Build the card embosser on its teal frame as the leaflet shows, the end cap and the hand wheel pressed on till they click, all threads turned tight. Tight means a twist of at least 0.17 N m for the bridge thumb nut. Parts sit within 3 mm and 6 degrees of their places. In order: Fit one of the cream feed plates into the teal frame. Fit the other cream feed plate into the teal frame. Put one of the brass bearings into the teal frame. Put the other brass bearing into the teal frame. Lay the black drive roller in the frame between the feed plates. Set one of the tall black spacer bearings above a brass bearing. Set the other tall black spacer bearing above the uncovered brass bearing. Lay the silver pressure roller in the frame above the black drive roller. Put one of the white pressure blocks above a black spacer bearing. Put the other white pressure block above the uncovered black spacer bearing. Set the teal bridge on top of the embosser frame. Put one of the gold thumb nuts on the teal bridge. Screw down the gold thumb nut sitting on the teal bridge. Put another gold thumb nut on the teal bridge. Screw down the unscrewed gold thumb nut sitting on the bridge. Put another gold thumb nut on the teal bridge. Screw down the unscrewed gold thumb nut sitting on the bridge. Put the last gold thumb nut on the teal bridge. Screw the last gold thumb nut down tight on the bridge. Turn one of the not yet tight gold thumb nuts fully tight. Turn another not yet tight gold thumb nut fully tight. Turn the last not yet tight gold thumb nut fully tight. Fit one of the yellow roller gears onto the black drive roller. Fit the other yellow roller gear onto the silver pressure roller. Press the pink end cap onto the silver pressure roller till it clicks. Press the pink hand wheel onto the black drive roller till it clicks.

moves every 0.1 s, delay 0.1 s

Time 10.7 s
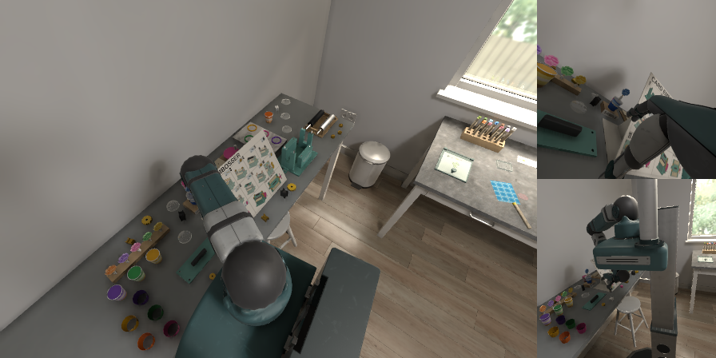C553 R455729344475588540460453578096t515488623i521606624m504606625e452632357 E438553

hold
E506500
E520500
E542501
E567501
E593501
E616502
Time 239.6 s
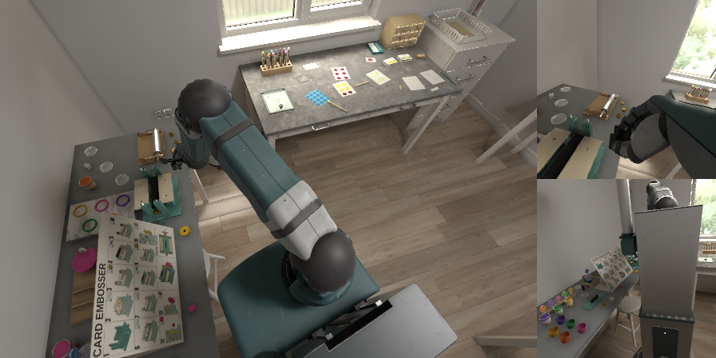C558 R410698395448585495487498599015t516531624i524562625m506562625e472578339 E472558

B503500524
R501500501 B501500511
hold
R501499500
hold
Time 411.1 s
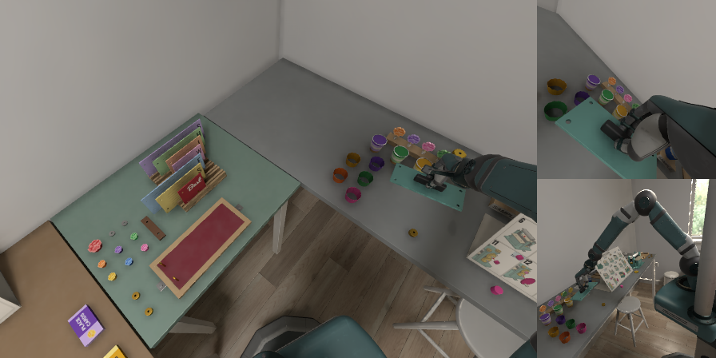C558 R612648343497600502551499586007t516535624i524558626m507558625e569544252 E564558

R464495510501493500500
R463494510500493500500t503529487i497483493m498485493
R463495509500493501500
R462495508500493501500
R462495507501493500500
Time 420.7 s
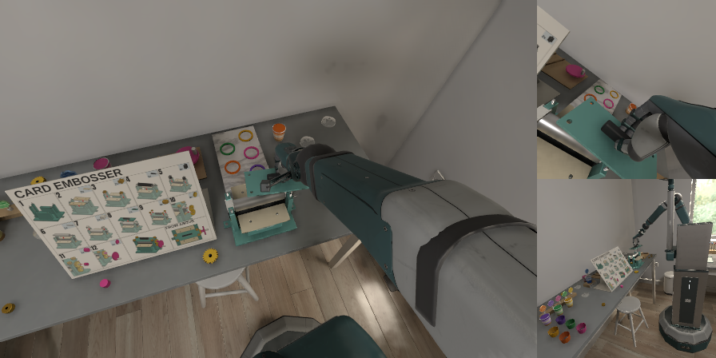C558 R508635339494600502483497599007t514535624i522558625m505558625e537533239 E564558

hold
R490502497500498500500
R479506495501495500500
R468510492501492500500
R464513490501492500500
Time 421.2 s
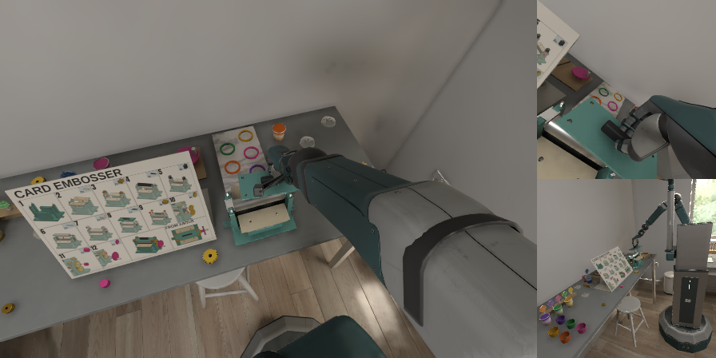C558 R503637338494600503479496598007t514535624i522558625m505558625e536534240 E564558

R472518491500494500500
R484519495500496500500
R493513497
hold
hold
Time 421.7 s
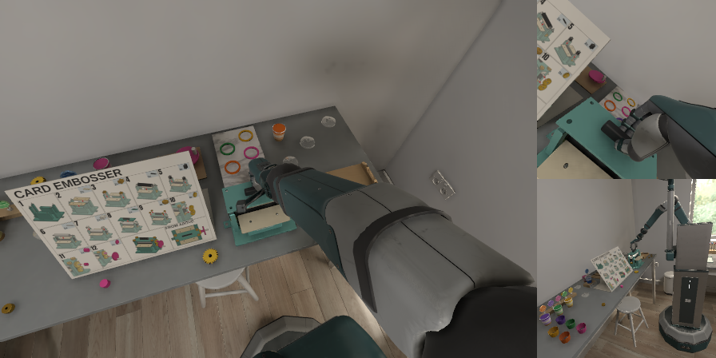C558 R493645335494600502471496596007t514535624i522558625m505558625e532536244 E564558

hold
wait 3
R500500500
R499501500
R499503500
R500504500
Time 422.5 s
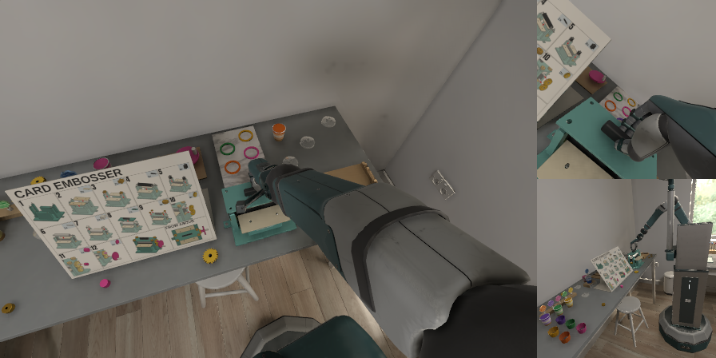C558 R492645335494600502471496596007t514535624i522558625m505558625e531537245 E564558

R501505500
R501504500
R500502500
hold
hold
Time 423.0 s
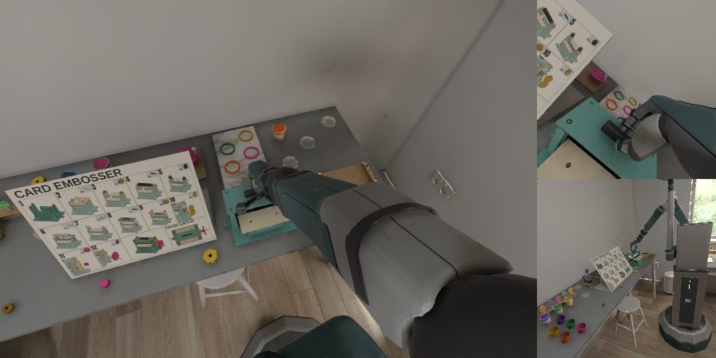C558 R492648335494600502471496596007t514535624i522558625m505558625e531537246 E564558

R500503499
R500507499
R500506500
hold
hold
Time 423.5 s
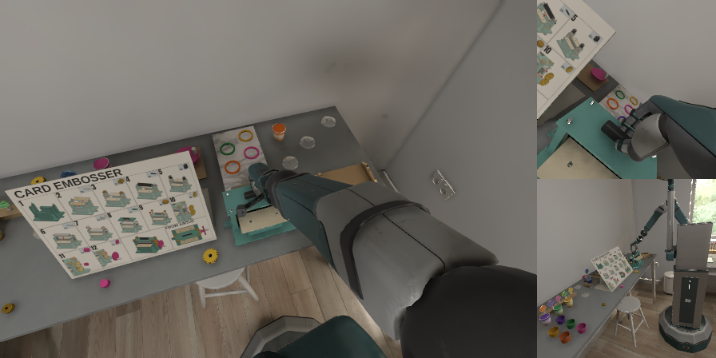C558 R492650335494600502471496596007t514535624i522558625m505558625e530538247 E564558

R501500499t501522491i499487495m500489494
Rt500508498i500495499m500496499
Rt500499500i500501500m500501500
R500500500t500497500i499503500m500503500
Rt500496500i499505500m500504500
hold
Ri500502500m500503500
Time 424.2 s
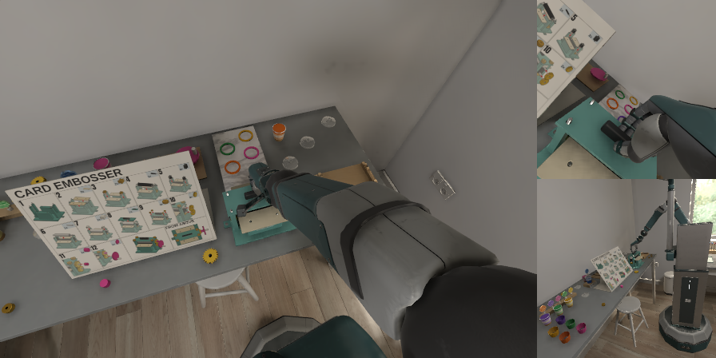C558 R493650335494600502471496596016t514531624i522562626m506562626e530538247 E564558

hold
Ri501500499
hold
Ri501501500m501500500
hold
Rt501500500
R500498500
R500488500
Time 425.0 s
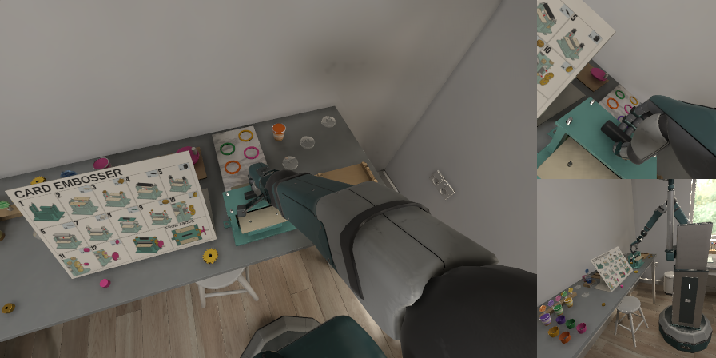C558 R493650335494600502471496596019t515530624i524564625m507564626e530538247 E564558

R500477499
R500476499
R500481499
R500490500
hold
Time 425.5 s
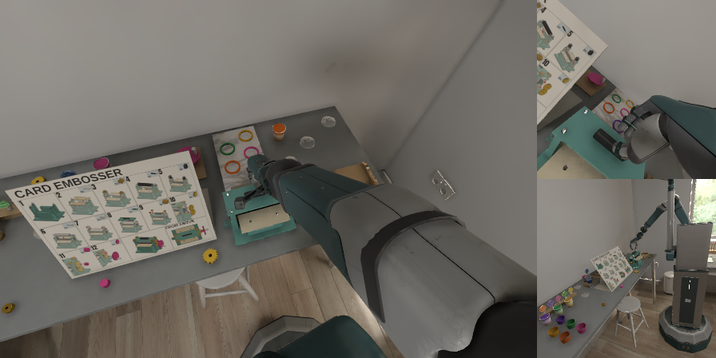C558 R492640335494600502471496596019t515530624i524564625m507564626e532535242 E564558

R500499500
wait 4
Rt500499501i500502501m500499499
Rt499490502i499512502m499493494
Rt499476502i497527502m498481476
Rt500465499i496534498m499483462
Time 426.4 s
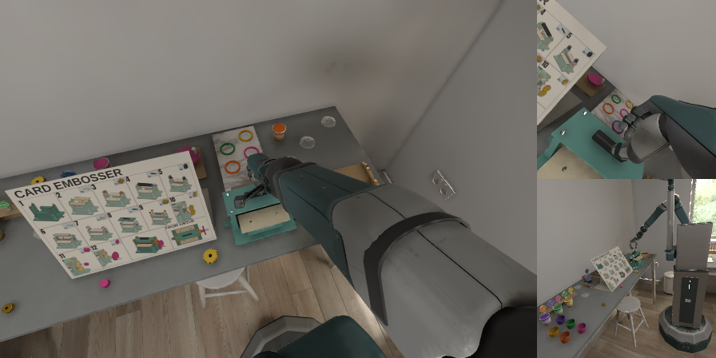C558 R492640335494600502471496596026t515524626i523572627m506559621e532535242 E564558

Rt501468497i493528496m500491462
Ri497516496m500498476
Ri496506498m501498491
Rm501499495
hold
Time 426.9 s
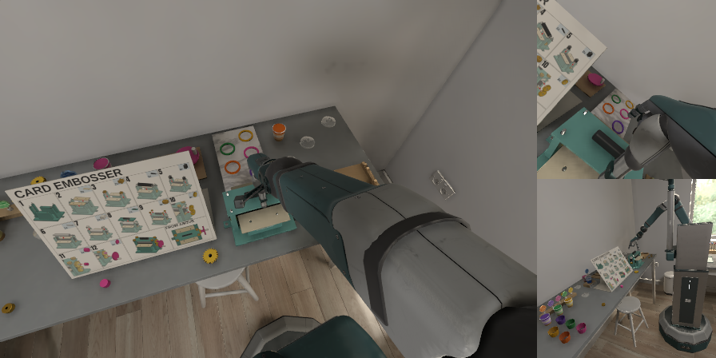C558 R492640335494600502471496596071t515488623i516606624m506543577e532535242 E564558

hold
hold
hold
R512500503500502500500t500513502i500487502
R524500505500505499500t500517502i500483502
R537500507499507499500t500514501i500485501
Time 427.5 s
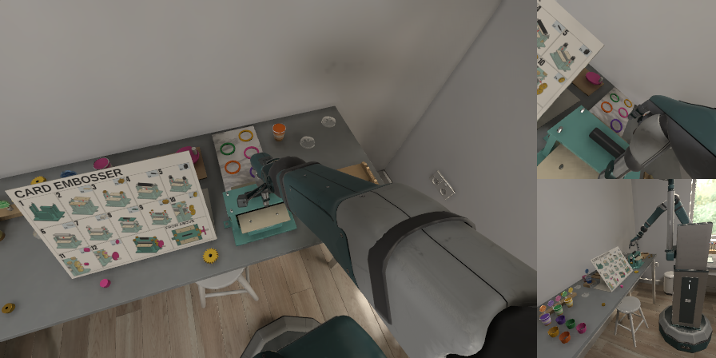C558 R497640336494600502474496596055t515498625i515594626m506543575e534535242 E564558

R546500508499509499500t500510500i500489500
R551500507500509499500t500509500i500489500
R554499505500509498500t500511500i500489500
R554499503499510498500t500510500i500489500
R554500501499510499500t500509500i500495500
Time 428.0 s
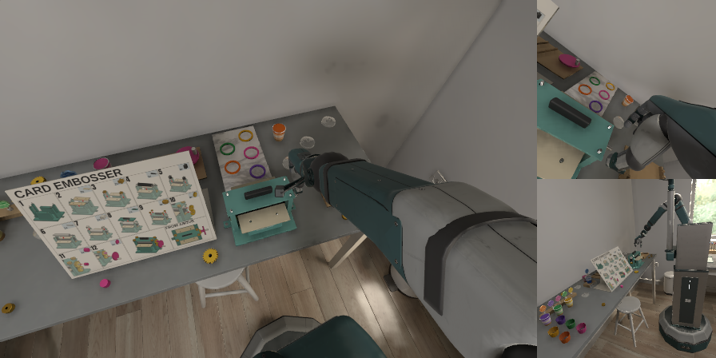C558 R522640339497600502490498599030t515515625i515576626m506543575e541534241 E564558

R554500498499510499500t500500499i500496499m500500499
R554499496499510498500t500511498i501485497m500500497
R555499494499510498500t500502499i500496499m500500499
R554501492499510498500t501514497i502488497m500500499
R551507490499509498500t499498501i499507502m500500502
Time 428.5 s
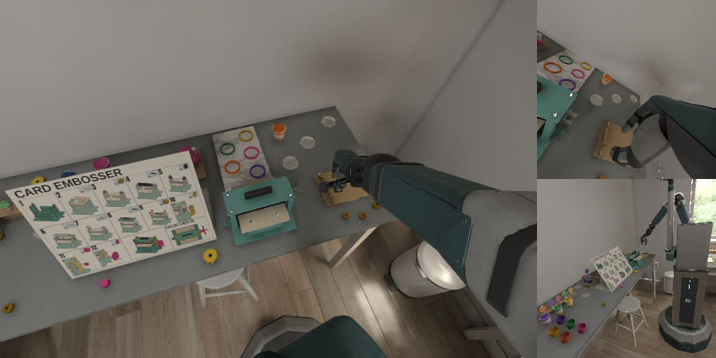C558 R550640337499600500509500600015t516524623i516565624m506543573e547533238 E564558

R545514490500508499500t499497501i499508502
R531523493500506499500
R516526496
R506518499t500499500
hold
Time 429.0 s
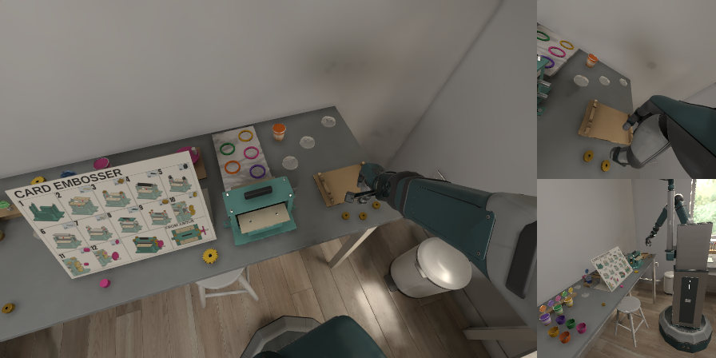C558 R563650334500600500517500599021t515521624i515573626m506543575e551535243 E564558

hold
hold
hold
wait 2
R500511499
R500524499
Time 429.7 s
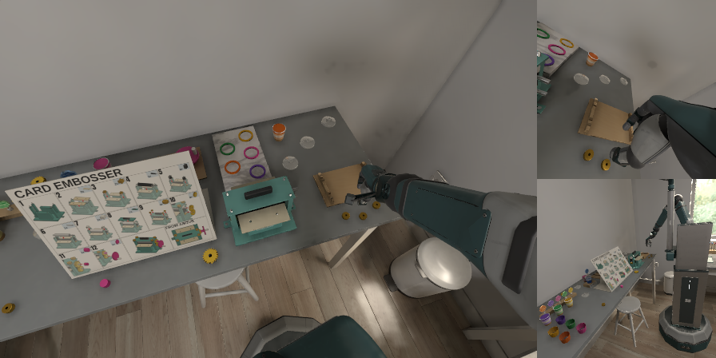C558 R563650334500600500517500599021t515521624i515573626m506543575e551535243 E564558

R500537500
R500545500
R500548500
R500545500
R500534500
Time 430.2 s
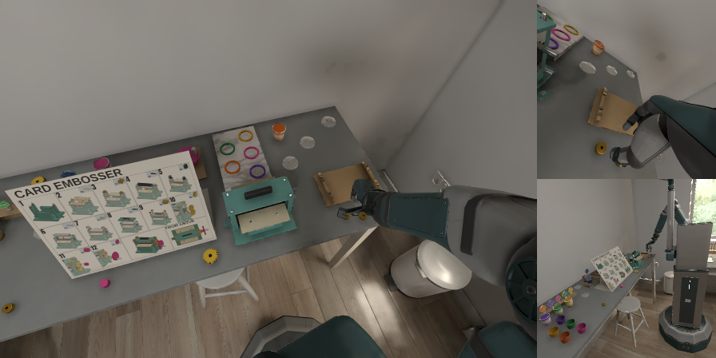C558 R563669334500600500517500599021t515521624i515573626m506543575e554543257 E564558

R500521499
R500509499
hold
R500500500
hold
hold
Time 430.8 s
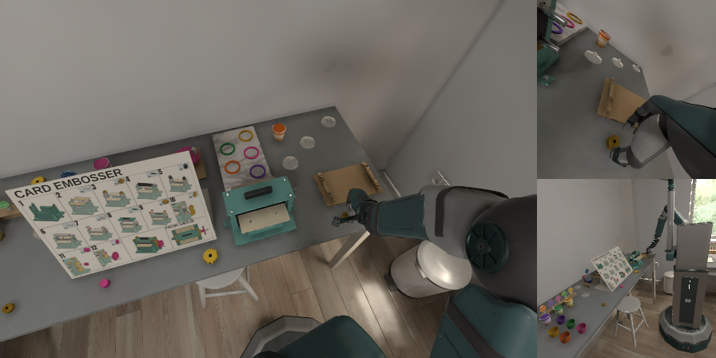C558 R563680333500600500517500599021t515521624i515573626m506543575e555549264 E564558

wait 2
R500507500
R500515500
R500517500
R500514500
R500508499
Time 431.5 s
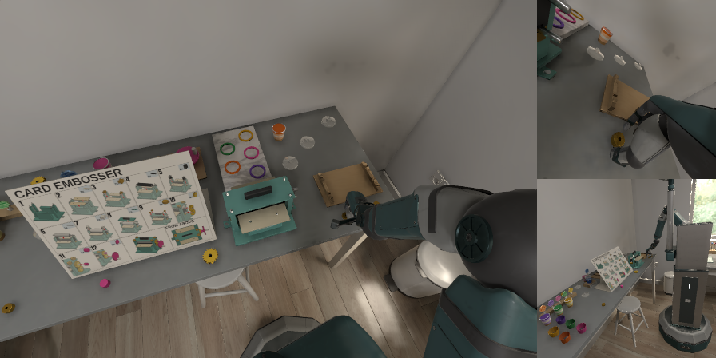C558 R563685333500600500517500599021t515521624i515573626m506543575e556553268 E564558

hold
hold
R500500500
Rt500505500i500494500
hold
Ri500493499
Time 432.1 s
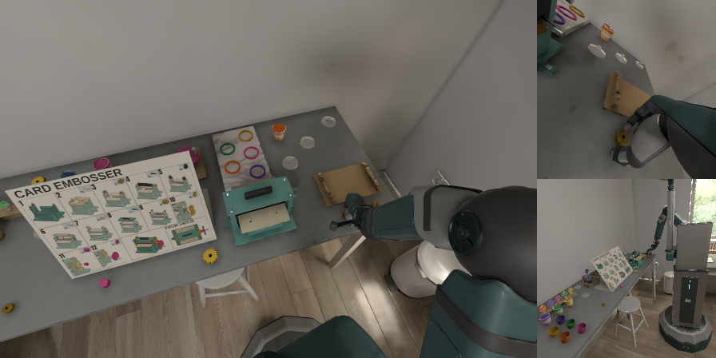C558 R563687333500600500517500599018t515523624i515570626m506543575e556554269 E564558

Rt500504500i500493499
Rt500504500i500494500
Rt500504500
Rt500502499i500498499
Rt501507498i501493497m500500497
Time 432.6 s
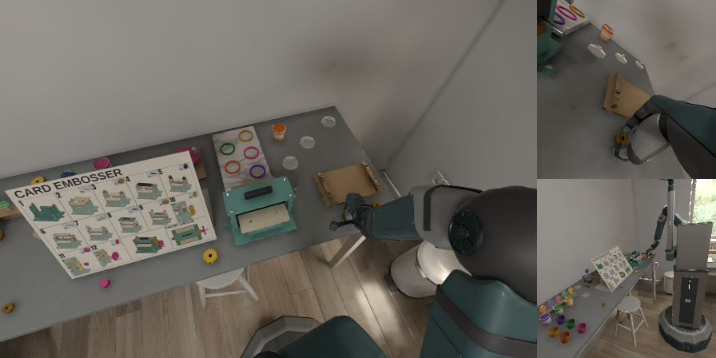C558 R563687333500600500517500599011t515527625i515564626m506543575e556554269 E564558

Rt501512497i502489496
Rt501512497m500500497
Rt501513497i502489497m500500497
Rm500500497
Rm500500497
Rm500500497
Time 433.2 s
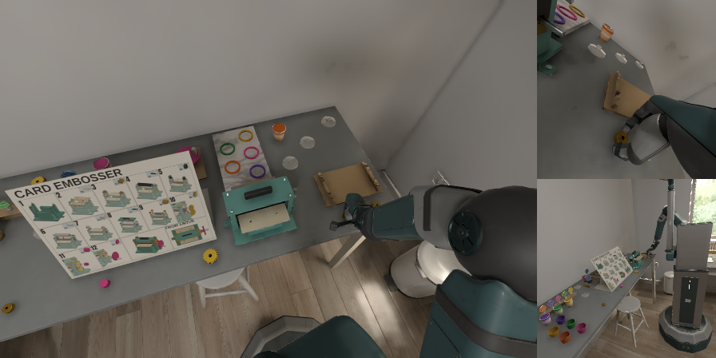C558 R563687333500600500517500599009t515529624i516563625m507544570e556554269 E564558

hold
R500497500i501488496m500500497
R500486500
R500472500m500500497
R500458499
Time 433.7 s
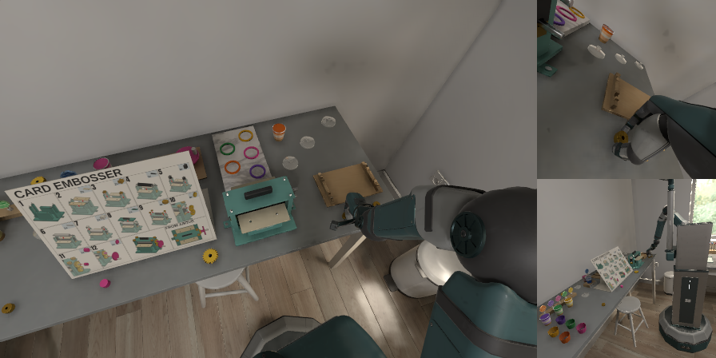C558 R563684333500600500517500599009t515529624i515563625m507544565e555552267 E564558

R500449499
R500445500m500501499
R499444500
R494445502499499500500
R487449504499497500500
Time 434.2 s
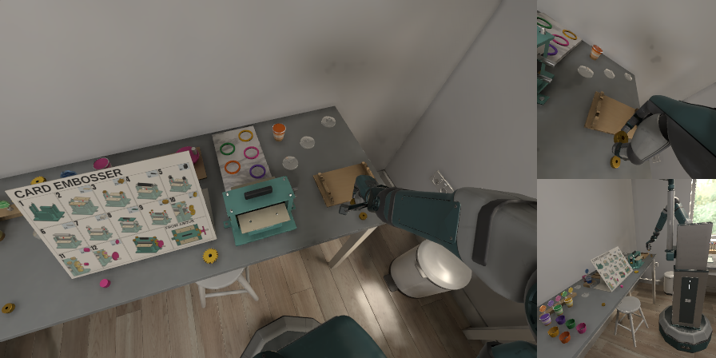C558 R563658333500600501517500599009t515529624i515563625m507544563e552538249 E564558

R473459507500494500500
R460470509500491500500
R450484510500489500500
R445494509500488500500
R443500507500488500500
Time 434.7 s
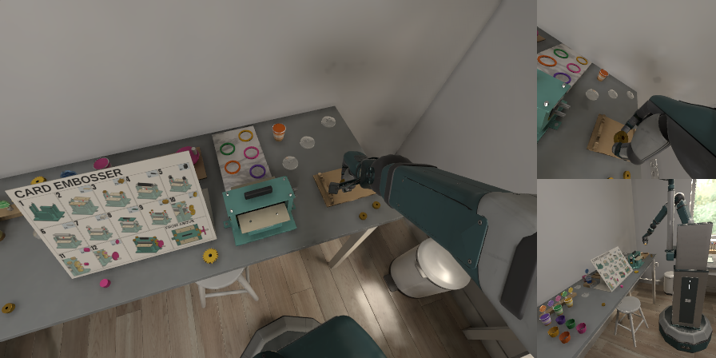C558 R547639337500600500504500600010t515529624i515563625m507545563e547533238 E564558

R442501504500488500500
R442501501500488500500
R442500498500488501500
R442500496500488501500
R442501493500488501500
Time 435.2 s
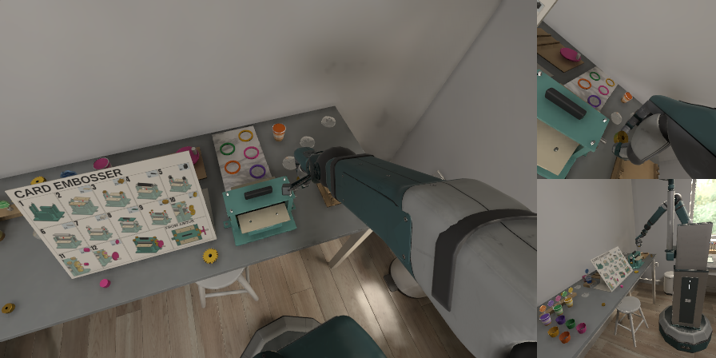C558 R518639339501600500482500598010t515529624i515563625m507545563e539534241 E564558

R443501491500489501500
R447500490500489501500
R458500491500492501500
R472500493501495501500
R485500495500497501500
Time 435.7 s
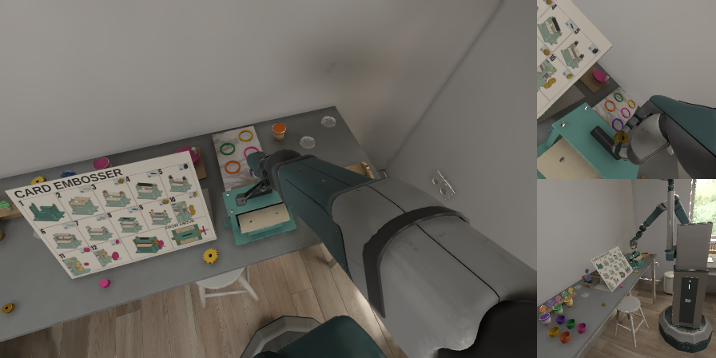C558 R492639335500600500464500593010t515529624i515563625m507545563e532536243 E564558

R494500497500499500500
hold
hold
hold
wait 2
R490501501500498500500
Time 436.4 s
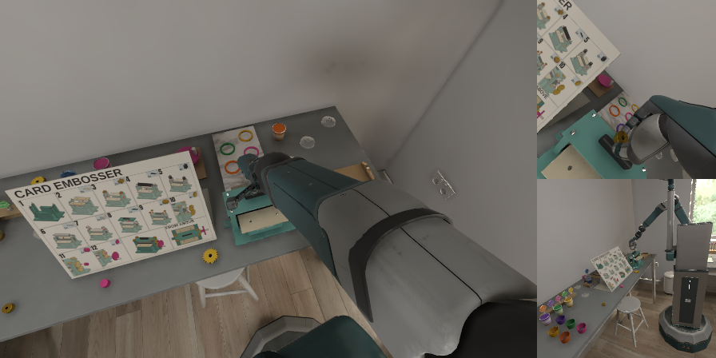C558 R488639334500600500461500592010t515529624i515563625m507545563e531536242 E564558

R479503503500496500500
R471504503500494500500
R468505502500494500500
R470507501500495500500
R475510501500496500500
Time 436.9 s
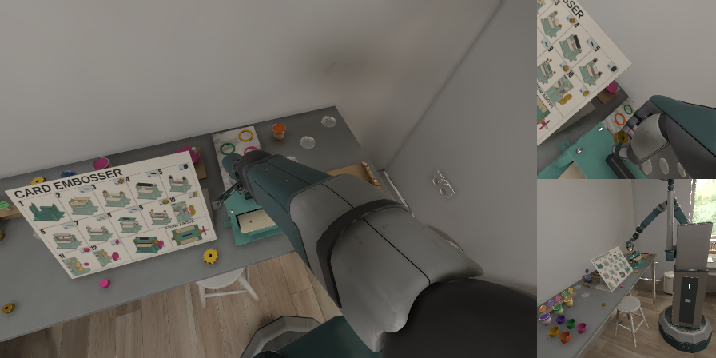C558 R476641335500600500454500589010t515529624i515563625m507545563e525539247 E564558

R484514500500497500500
R492515499
R497509499
hold
hold
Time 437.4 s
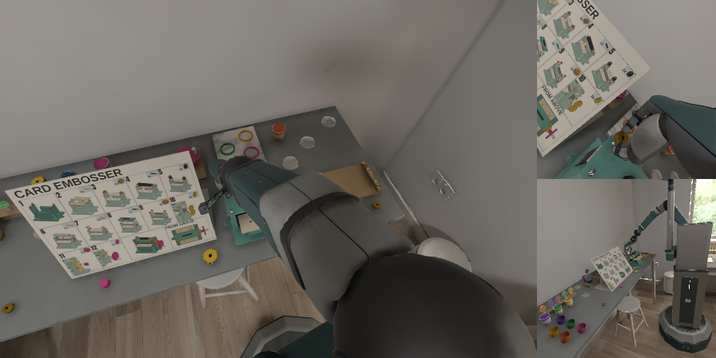C558 R470647336501600500451500587010t515529624i515563625m507545563e522542250 E564558

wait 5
R500501500
R501503500
R501505500
R500506500
R500505500
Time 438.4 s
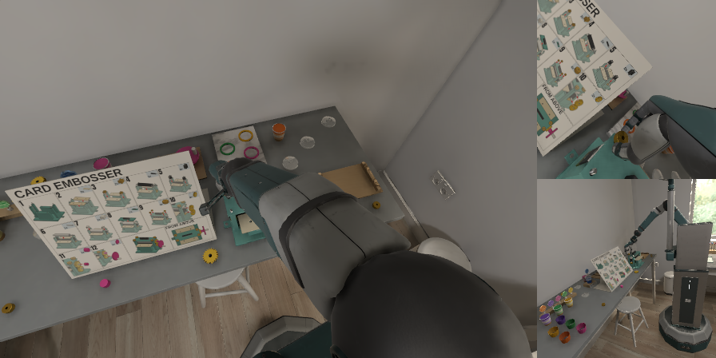C558 R470649336501600500451500587010t515529624i515563625m507545563e521543251 E564558

hold
hold
Rt500510497i502490497
Rt500504499i501496499
Rt500499500i500501500
R500500499t500498500i500502500
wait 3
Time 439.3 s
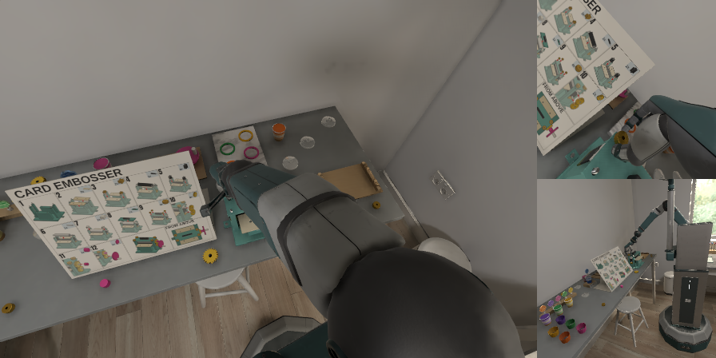C558 R470650336501600500451500587013t515526624i515565625m507545563e521543251 E564558

R494501496500499500500
R489502492500498501500
R492502487
R499500486500499500500i499501500m500499505
R505499494500500500500m500500506
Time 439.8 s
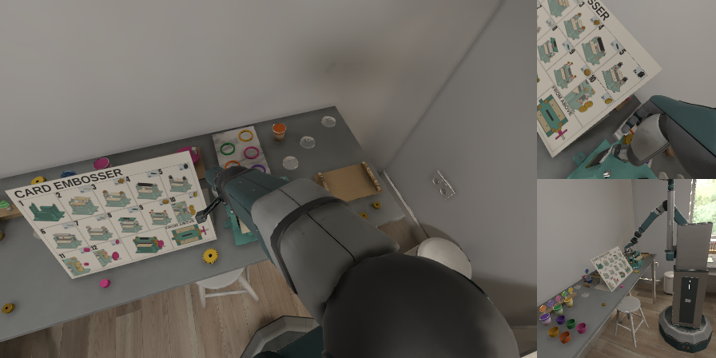C558 R467651332500600500449500586013t515526624i516565625m507545563e520543250 E564558

R509499504500502500500i500502500m500499508
R513500509500503500500
R517500510500504500500
R521500507500504500500m499500502
R519500505500503500500i499494499
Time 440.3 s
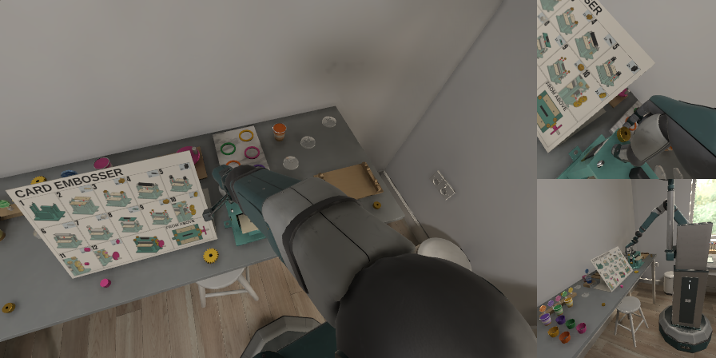C558 R473650334500600500453500588016t515526624i515573626m507543572e522542250 E564558

R506500512i500492499
R492500521
R487501514499499500500i500499500
R488500499500498500500m500501501
R487499490500497500500i500501500
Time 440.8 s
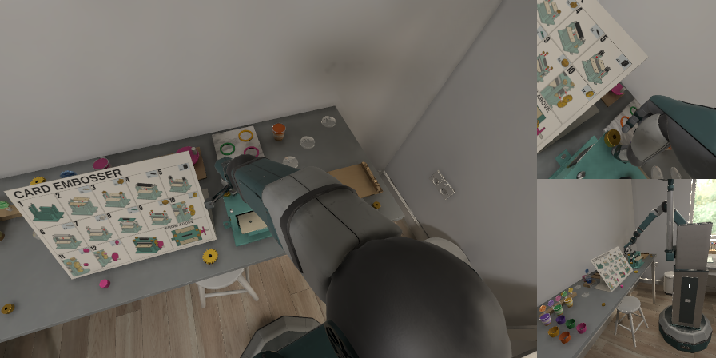C558 R471651339500600500453500588014t512525624i515566625m506543573e521544253 E564558

R484499490500496500500
R481500495500497500500t506503500
R483500496501497501500t507506500
R496499487t505508499
R509499478t501504500
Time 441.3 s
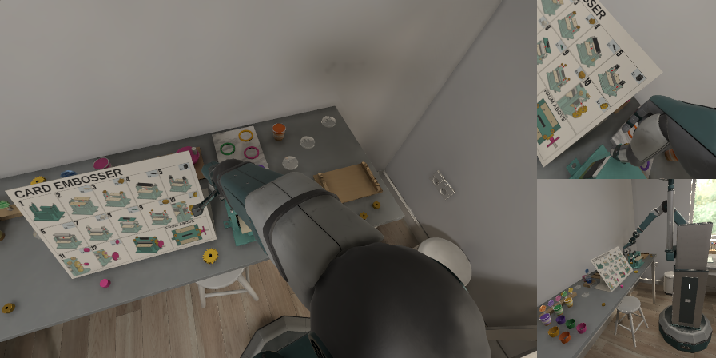C558 R465651336500600500449500586015t517525625i515567625m506544574e519545253 E564558

R514499486500501500500t499500500
R513500501499502500500t498499500
R513501509499503500500t498499500
R517501509499504500500
R521500506500504500500i499498500
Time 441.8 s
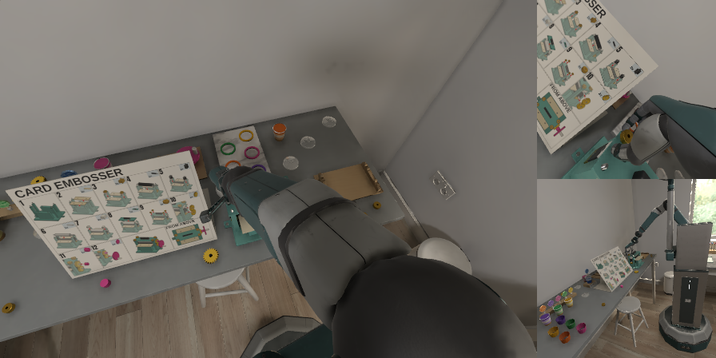C558 R472650333500600500452500588016t515527624i516572626m506544574e523542250 E564558

R519501505500503500500i499494500
R506501513i500492499
R492500521
R487500513500499500500i500499500
R488500498500498500500i500501500
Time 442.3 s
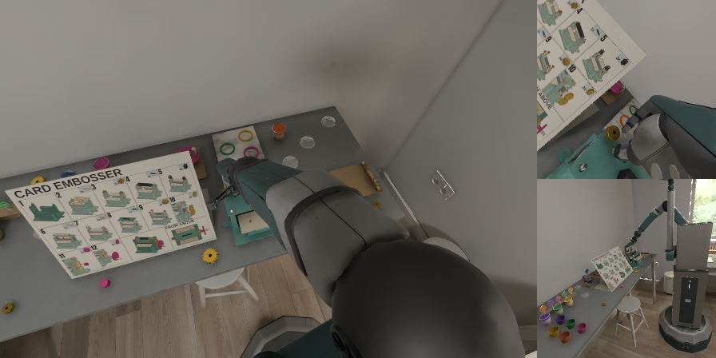C558 R473651340500600500455500589013t515526624i515566625m506544574e522544253 E564558

R487499490500497500500
R483499491500496500500
R481500495500497500500t505503500
R483500496500497500500t507506499
R496499487t505508499
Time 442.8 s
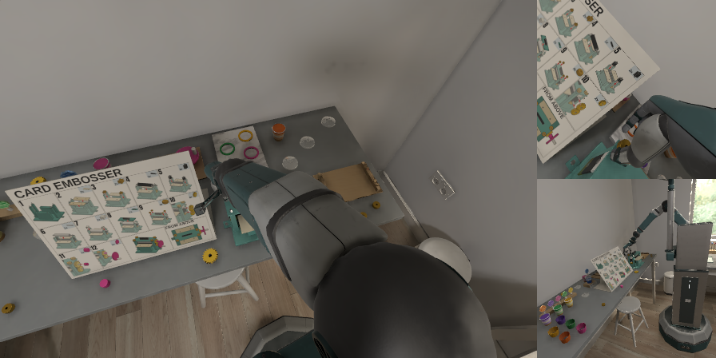C558 R466651336500600500450500586018t514522625i515567625m506544574e519545253 E564558

R509499478t501504499
R514499486501501501500t499500500
R513500501500503500500t498499500
R513501510499503500500
R517501509500504500500
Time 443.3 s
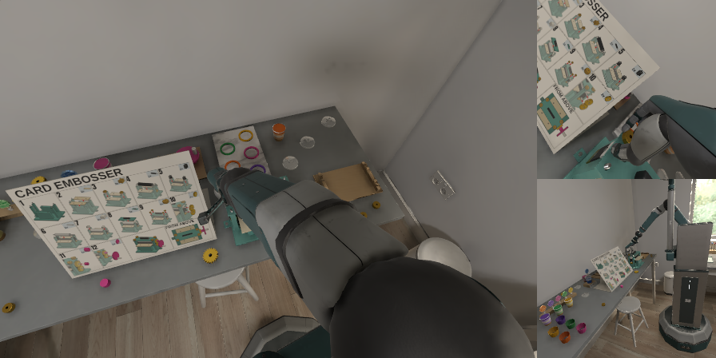C558 R469650332500600500450500587014t516527624i516568625m506544574e521542250 E564558

R521500505500504500500
R519500504i499494499
R506501513499502499500i500492499
R492501521
R487500514500499500500i500499500
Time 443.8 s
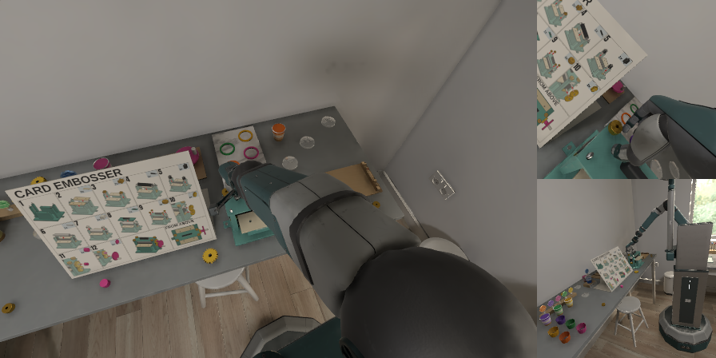C558 R475650338500600500455500589013t515527624i515567625m506544574e523542252 E564558

R488500499501497500500i500501500
R487499490501497500500
R483499490500497500500
R481499494500497500500t505503500
R483500496500497500500t506506500
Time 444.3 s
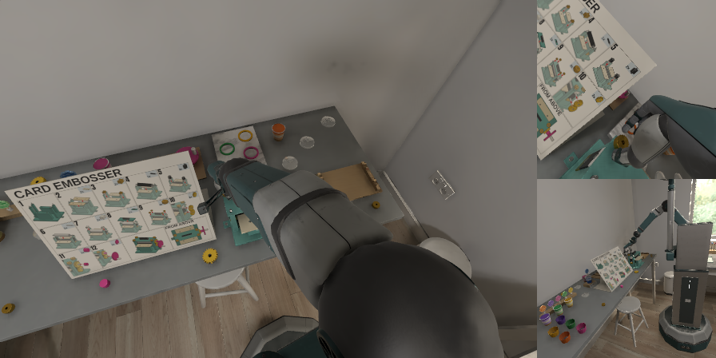C558 R467651337500600500450501587019t512521625i515567625m506544574e520544253 E564558

R496500487t505508499
R509500478t501504499
R514499486501501501500t499500500
R513499501500502500500
R513500510499503500500
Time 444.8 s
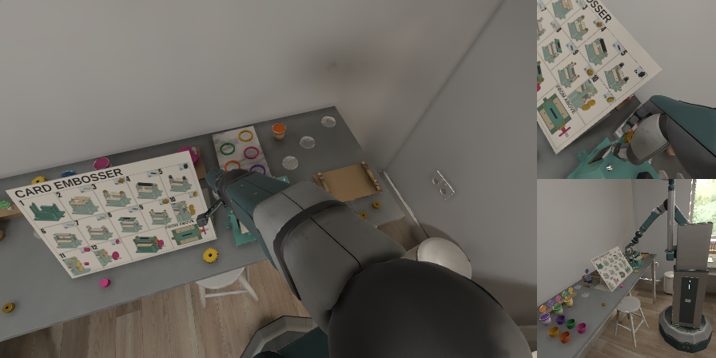C558 R468650331500600501449499586013t516527624i515567625m506544574e520542250 E564558

R517501510499504500500t499499500
R521501506500504500500
R519501504500503500500i499494499
R506500513i500492499
R492500521i500496500
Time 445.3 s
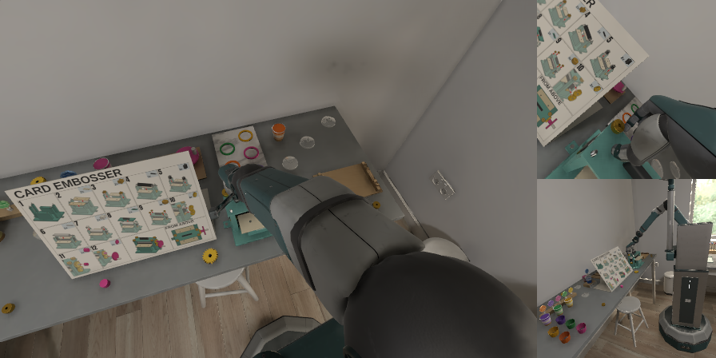C558 R475650336500600500455500589014t515526624i515567625m506544574e523542252 E564558

R487500514500499500500i500499500
R488500498500498500500i500501500
R487499490500497500500
R483499490500497500500t503501500
R481500495500497500500t505503500
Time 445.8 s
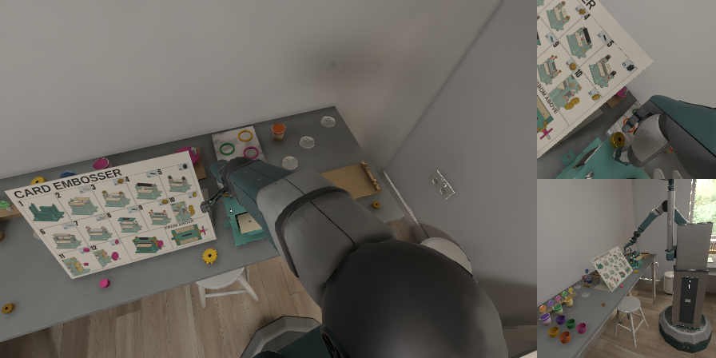C558 R469651338500600499452501588018t511522625i515567625m506544574e520544253 E564558

R483500496501497500500t506506500
R496499487t504508499
R509499478t501504499
R513499486500501500500t499500500
R512500501500502500500
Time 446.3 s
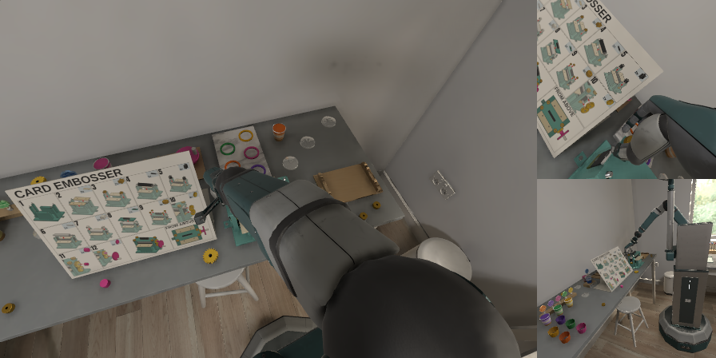C558 R468650331500600500449500586012t516528624i515567625m506544574e520542250 E564558

R513501510499503500500
R517501509499504500500
R521500505500504500500
R519500504500503500500i500494499
R506500513i500492499
